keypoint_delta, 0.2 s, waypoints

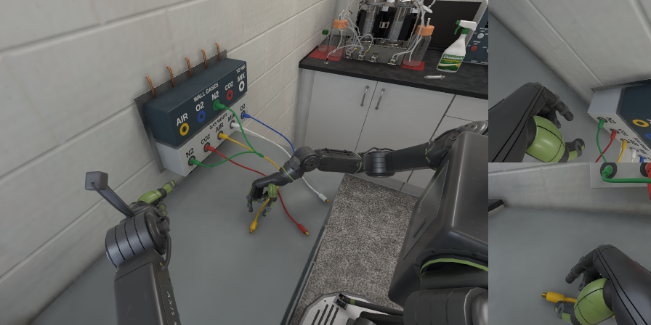R 18 642 495, -28 70 -66, -92 0 39, 17, tips 15 25 124, 15 69 125, 7 43 74, -10 40 66, -21 40 59. L -197 410 381, 28 26 92, 80 -60 -7, 17, tips 15 -24 124, 15 -69 125, 7 -43 74, -10 -40 66, -21 -39 59. Base. Camera 694, -3 66 75, 100 4 0

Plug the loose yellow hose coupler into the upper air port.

R491515487505501498497500501t500500500i500500500m500500500r500500499l500500500 L500500500t500500500i499500500m500500500r500500499l500500500 B500500500
